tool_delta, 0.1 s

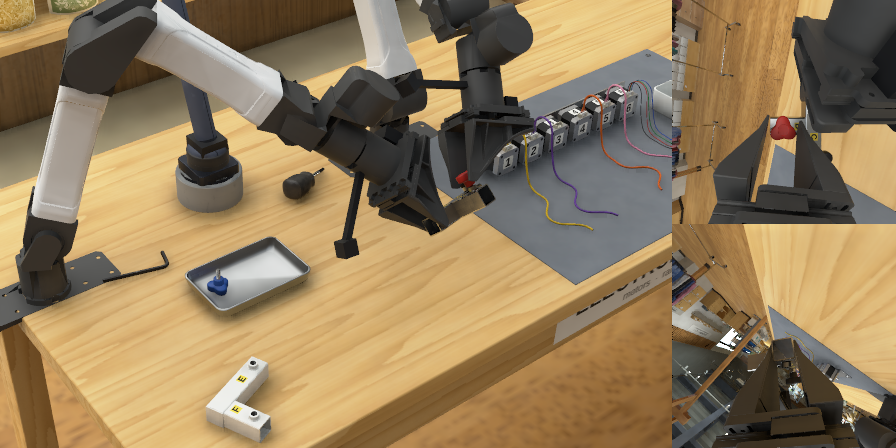R 144 888 1191, 81 58 9, -55 71 44, 25. L 181 832 1222, 9 67 -74, -45 69 57, 38. Camera 986, 1 60 80, 100 -2 0

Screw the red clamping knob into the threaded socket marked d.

R500500500500500500490 L500500500498500504488
